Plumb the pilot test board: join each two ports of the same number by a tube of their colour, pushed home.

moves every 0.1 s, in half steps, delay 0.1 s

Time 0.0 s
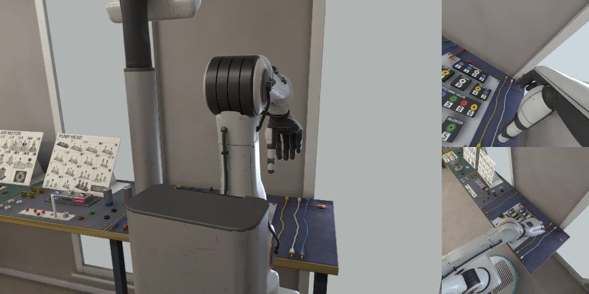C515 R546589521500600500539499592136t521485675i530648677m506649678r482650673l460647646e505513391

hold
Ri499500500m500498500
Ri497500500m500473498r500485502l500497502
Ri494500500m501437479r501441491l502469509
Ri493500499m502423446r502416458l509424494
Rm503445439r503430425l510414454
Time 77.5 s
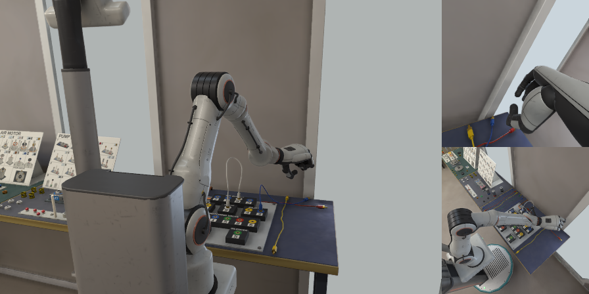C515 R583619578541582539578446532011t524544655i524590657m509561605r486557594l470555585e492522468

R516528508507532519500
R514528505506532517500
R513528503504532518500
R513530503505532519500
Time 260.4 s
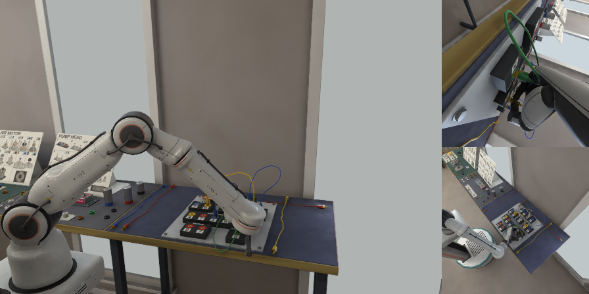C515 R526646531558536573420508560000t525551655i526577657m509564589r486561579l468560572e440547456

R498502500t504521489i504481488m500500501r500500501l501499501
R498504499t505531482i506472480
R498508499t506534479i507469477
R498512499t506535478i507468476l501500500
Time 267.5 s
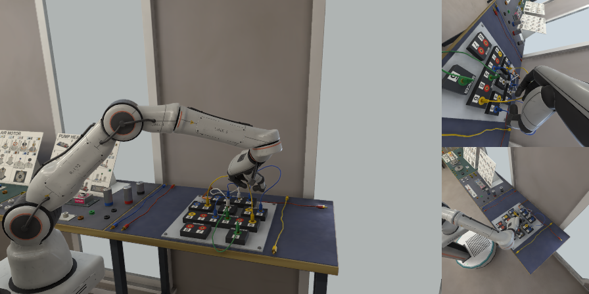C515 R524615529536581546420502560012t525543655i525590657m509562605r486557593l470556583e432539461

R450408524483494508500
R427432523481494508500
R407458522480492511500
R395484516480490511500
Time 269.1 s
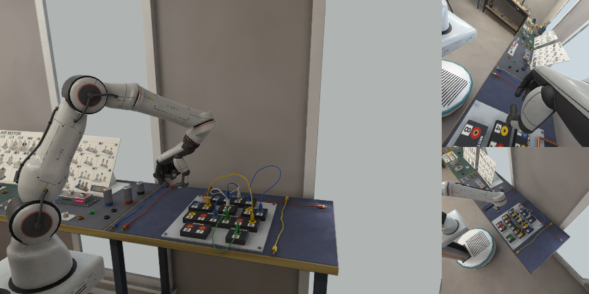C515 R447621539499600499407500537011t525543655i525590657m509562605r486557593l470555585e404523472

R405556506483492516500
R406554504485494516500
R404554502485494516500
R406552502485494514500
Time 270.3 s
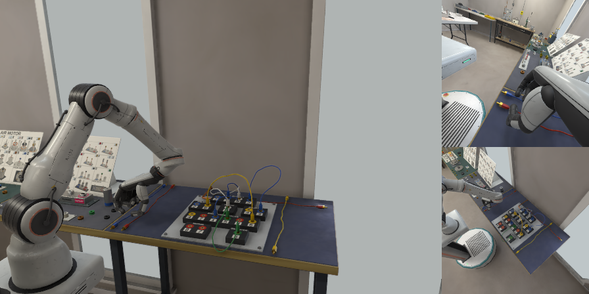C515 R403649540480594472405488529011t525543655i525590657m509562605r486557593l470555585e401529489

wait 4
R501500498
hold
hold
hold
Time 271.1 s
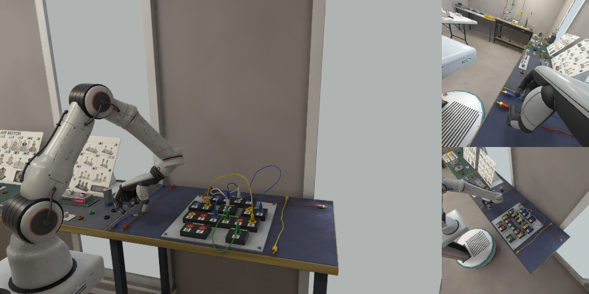C515 R403649540480594472405488529011t525543655i525590657m509562605r486557593l470555585e401529489

R497508488500506498500
R497518480499514494500
R496526474496520493500
R496528472496522493500
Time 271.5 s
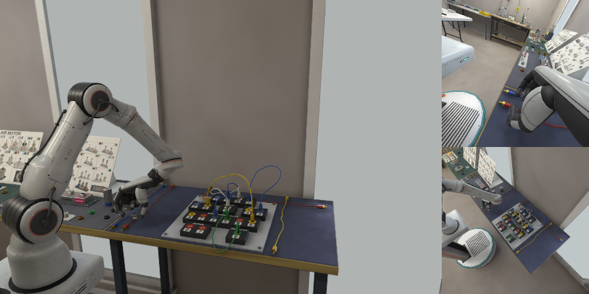C515 R403652538480594473407491536011t525543655i525590657m509562605r486557593l470555585e401528487

R497528478499516494500
R496524484501508496500
R496520491
R496514493
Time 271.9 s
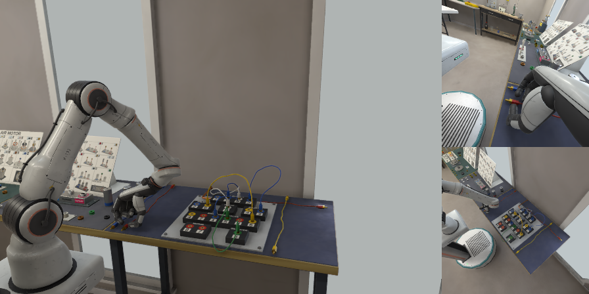C515 R402658534480594473411494545011t525543655i525590657m509562605r486557593l470555585e401527485

R499508496
hold
hold
Rt500502500i501497500
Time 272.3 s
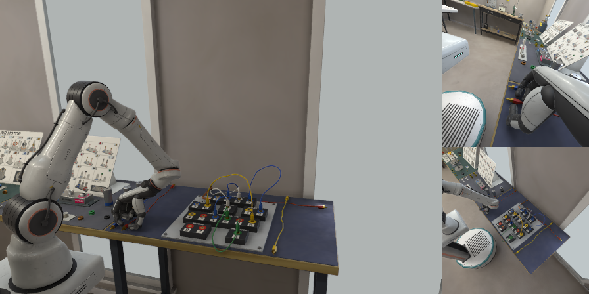C515 R402659533480594474411494545011t525543655i525590657m509562605r486557593l470555585e402527485

Rt500505500i501495500
hold
Ri500495500
Rt500502500i500495500
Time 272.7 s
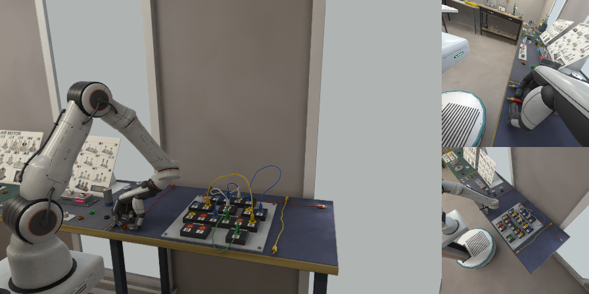C515 R402660533480594474411494545005t525548655i526586657m509562605r486557593l470555585e402528485

Rt500502500i500495500
Rt500503500i501495500
Rt500504500i501495500
Rt500504500i500498500
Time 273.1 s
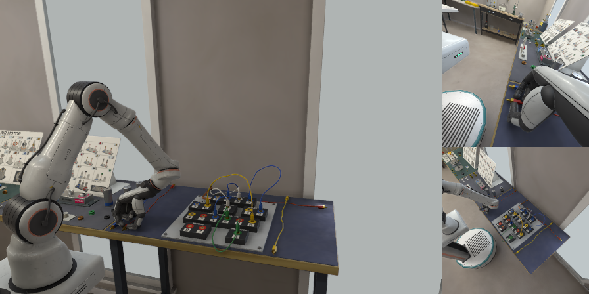C515 R402660533481594473411494545000t525550655i526581657m509562605r486557593l470555585e401527485

Rt500503497i500496497m500500499r499501499l500500499
Rt500505497i500495497m500500498r499501498l500500498
Rm500500497
Ri501495498r500500498l500500498
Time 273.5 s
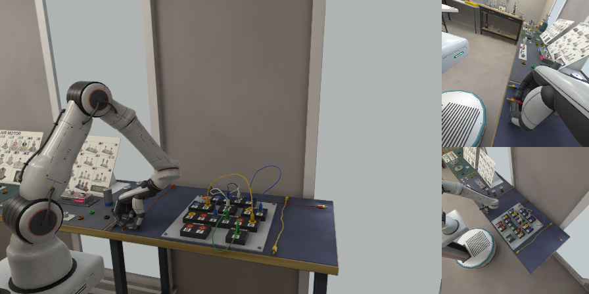C515 R402660533481594473411494545000t525551655i526579656m509562604r486557592l470556583e401527485

Rt500505498i501494498m500500498r500500498
Rt500506498m500500498l501501498
R500496498t501507497i501494497m500500497r500501498l501501498
R504486501501502498500i501493497m500500496r500501497l501501497
R514474505505504495500t500508496i501493496m500500496r500501496l500501497
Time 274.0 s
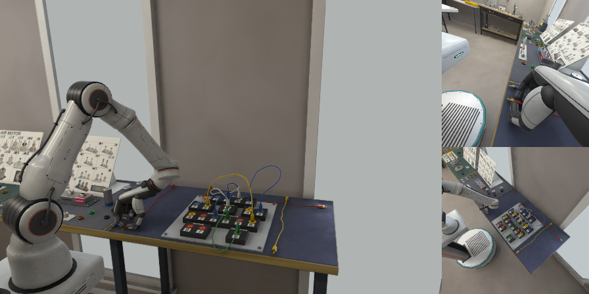C515 R402659533481594473411494545000t525551655i526579657m509562601r486557590l470556581e401527485

R530466505514506490500t501509496i502492496m500500496r500501496l500501497
R544468504523508484500i502491496m500500496r500501496l500501497
R552476502528508479500i502491495m500500496r500501496l501501497
R551486500529508477500t500510495i501490494m500500496r500501496l500501497
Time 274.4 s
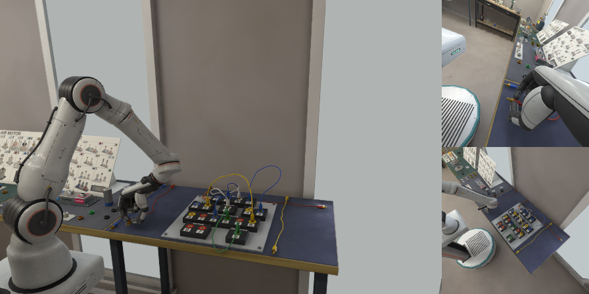C515 R408654535487598484412496548000t525552655i527578657m509562595r486559585l469558577e398523478

R551490498527510477500t500511495i501489494m500501497l500501497
R551490498527510477500i502489494r499502498
R551490500527508475500t501512494l501500500
R551488500527510475500i503488493r500501500
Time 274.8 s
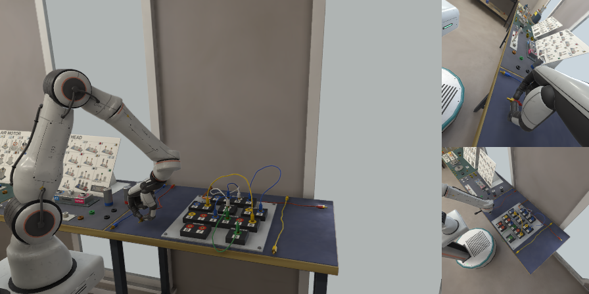C515 R421651537503600505416500554000t525552655i526578657m509563591r486560581l469559573e393518468

R553484500527510475500t501513494i503487493
R556480501527510475500
R556480503527510475500t501514493i502486491
R556480503527512473500
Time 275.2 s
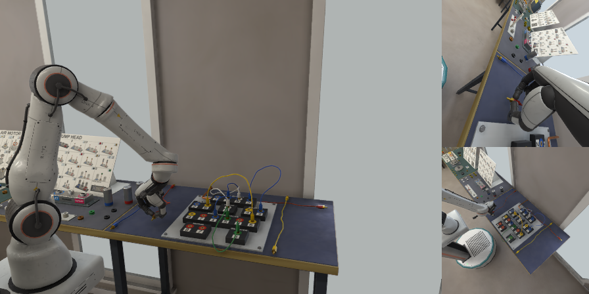C515 R433648538521595524420503560000t525552655i528578657m509563591r486560581l469559574e389515461

R557480505527512473500
R559482507525512474500t501516492i500484490m500501499r499500499l500500499
R561484506525512474500
R561484506525512474500
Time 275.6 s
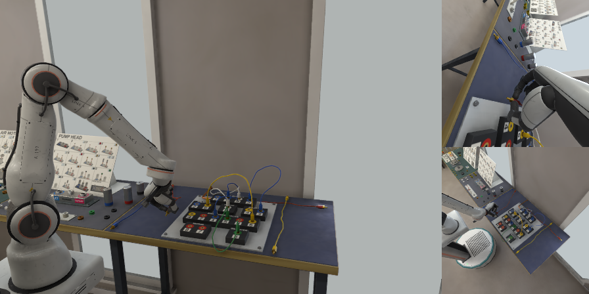C515 R447643540541582539427505568000t525552655i528578657m509563591r486560581l469559574e386514456

R560482509524512472500
R560482509524512472500
R560482511524512472500m500500499r500501499
R560484511522512472500
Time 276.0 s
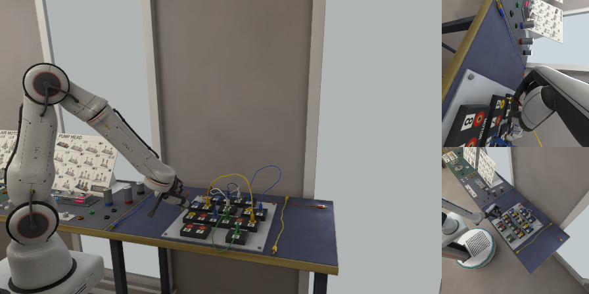C515 R462639542560565547434506575000t525552655i526578657m509564590r485560580l469559573e388514456

R559492513522512470500
R557502513520512471500
R544516510513508478500
R527526508509504486500
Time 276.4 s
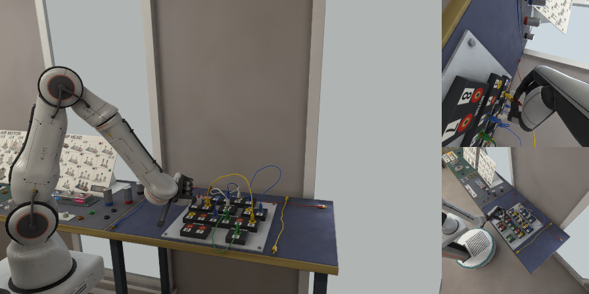C515 R476636545575543549443506582000t525552655i526578657m509564589r486561580l469559573e396517460

R510520506504502493500
hold
Rt502515493i503485491r500501499
Rt501511495i502489494m500500499l500501499
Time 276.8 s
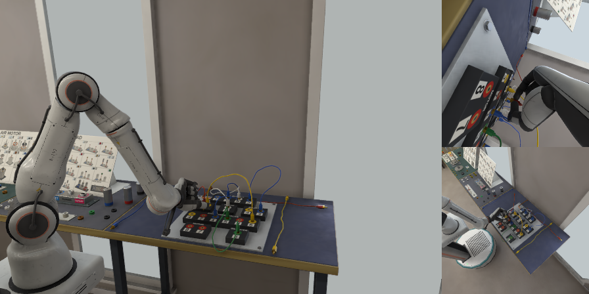C515 R480639546579537549445507583000t525552655i526578657m509564589r486561580l469559573e402520464

Rt500507497i501492496
hold
hold
hold
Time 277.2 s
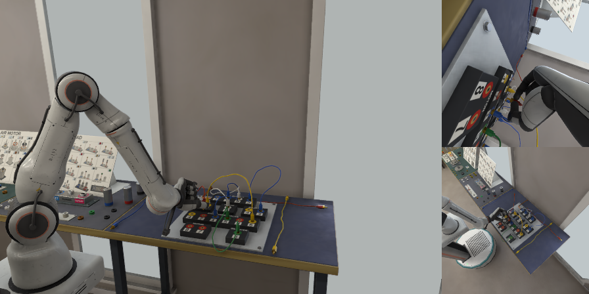C515 R480639546579537549445507583000t525552655i526578657m509564588r486561579l468560572e402520464

hold
R498498500
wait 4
R500502500
R500514498
R501526498
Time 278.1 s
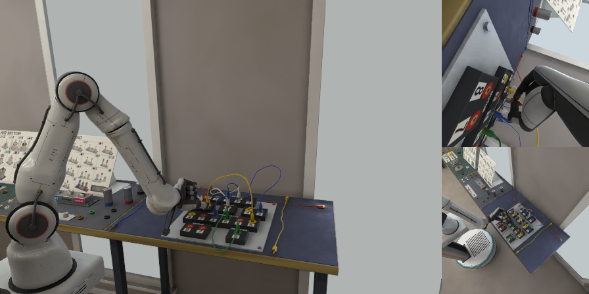C515 R480640546579537549445507583000t525552655i526578657m509564588r486561579l468560572e403520464

R501526498
R500518498
R497512497
R497508497
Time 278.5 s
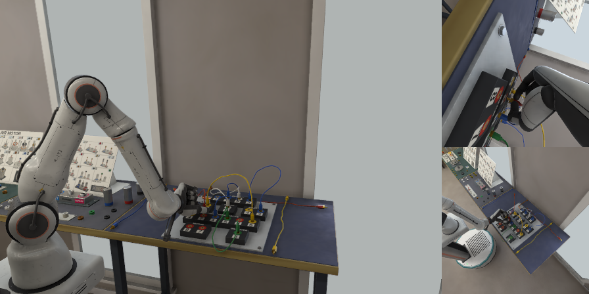C515 R480645546579537549445507583000t525552655i526578657m509564588r486561579l468560572e407522466

R498506499
R498506499
hold
Rt502509496i502490494m500500501
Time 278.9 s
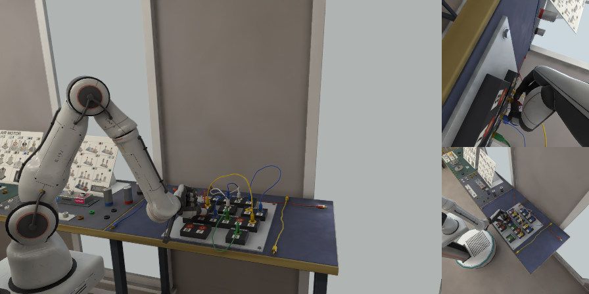C515 R480646545579537549445507583000t524552655i526578657m509564588r486561579l468560572e408523467

Rt502511495i502488493
Rt502512494i503487492
Rt502514493i503486491
Rt503519491i504481488r500500501l501499501
R500504498t505529483i506472480m500500501r500499501
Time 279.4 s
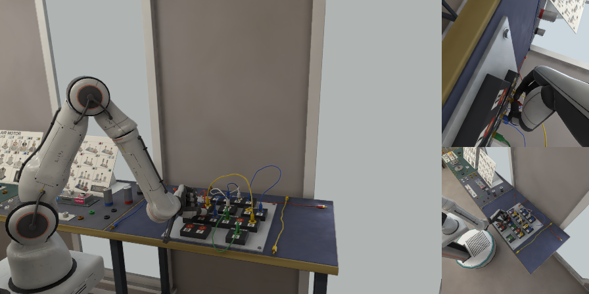C515 R480646545579537549445507583000t524552655i526578657m509564589r486561579l468560572e408523467

R500508498t505533480i507469476
R497510497t506534479i508468475r499500500
R497514497m500500499
R497516497i508467475r500501499
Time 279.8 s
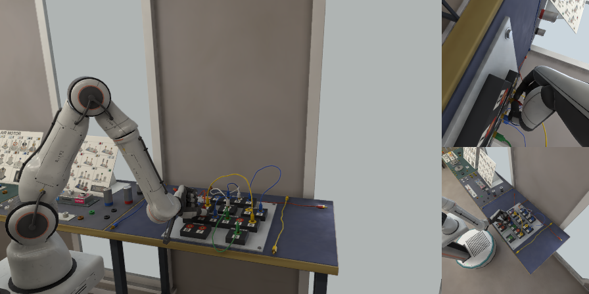C515 R480647545579537549445507583000t524553655i526579657m509564590r486561580l469559573e409523467

R497516497
hold
hold
hold
hold
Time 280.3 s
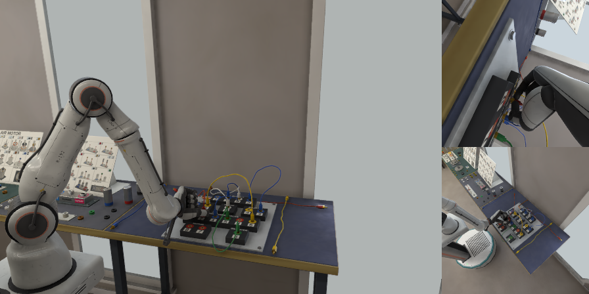C515 R480648545579536549445507583000t523553655i526579658m509564589r486561580l469559573e410524467

R500506498t506530481i507470478
R500500500t502514493i503485492
R500498500t500499500i500499500
R500496500500500502500i500501500
R502492500499500513500t500498500i500502500
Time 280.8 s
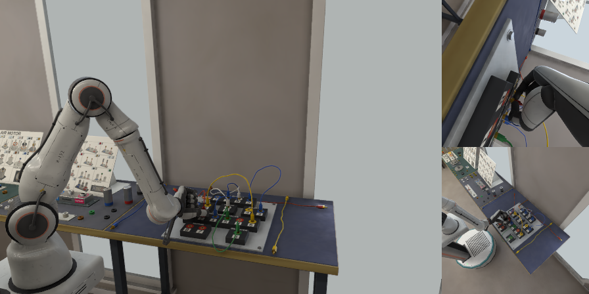C515 R480648545579537549445507583000t523553655i526579658m509564589r486561580l469559573e409524467

R504486501499500523500t500498500i500503500
R505480503498498527500t499496500i499504500
R504478501499498529500t500492500i499509499m500498507r500497504l501497504
R506478501499500529500i499506499m500499508r500496506l501496505
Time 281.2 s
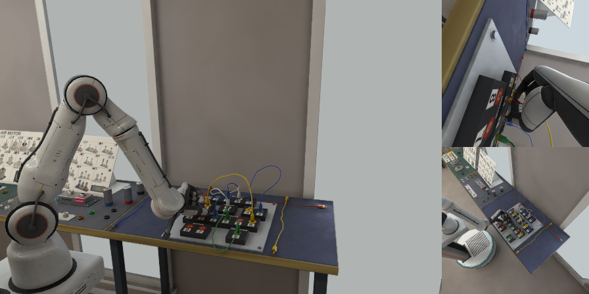C515 R480646545573548549444499583002t523550655i526582658m509564589r486561580l469559573e407522465

R504478501498500527500t501498500i500503499m500501510r500497509l501498507
R504480501499500523500m500500509r500499507l501499504
R504482499499500521500t501502500m500500503r500500506l501500503
R502488500499500513500i500499500m499500503l501500502
